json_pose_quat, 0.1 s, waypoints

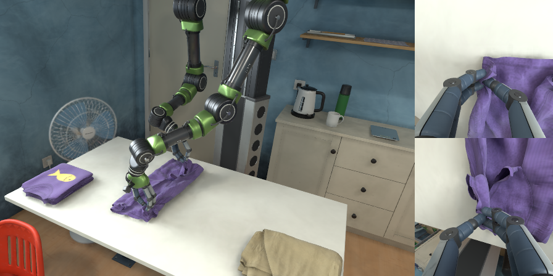R 250 -4 102, -15 37 -92, 36 -85 -40, 0, tips 0 -5 145, 12 5 148, -12 5 147. L 539 137 50, -15 36 -92, 36 -85 -39, 0, tips 0 6 146, 12 -4 147, -12 -6 147. Base. Camera 1038 953 798, -63 -65 -42, -74 67 7
{"right": {"position": [0.250, -0.004, 0.102], "rotation": [0.199, -0.960, -0.194, 0.040], "gripper": 0.000, "thumb": [0.000, -0.005, 0.145], "index": [0.012, 0.005, 0.148], "middle": [-0.012, 0.005, 0.147]}, "left": {"position": [0.539, 0.137, 0.050], "rotation": [0.195, -0.961, -0.194, 0.040], "gripper": 0.000, "thumb": [0.000, 0.006, 0.146], "index": [0.012, -0.004, 0.147], "middle": [-0.012, -0.006, 0.147]}, "base": [0.000, 0.000, 0.000]}

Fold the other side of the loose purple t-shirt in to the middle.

{"right": {"position": [0.265, -0.047, 0.058], "rotation": [0.233, -0.952, -0.192, 0.046], "thumb": [0.000, 0.020, 0.130], "index": [0.012, -0.019, 0.135], "middle": [-0.012, -0.018, 0.135]}, "left": {"position": [0.547, 0.119, 0.034], "rotation": [0.228, -0.953, -0.193, 0.045], "thumb": [0.000, -0.022, 0.129], "index": [0.012, 0.017, 0.136], "middle": [-0.012, 0.016, 0.135]}}
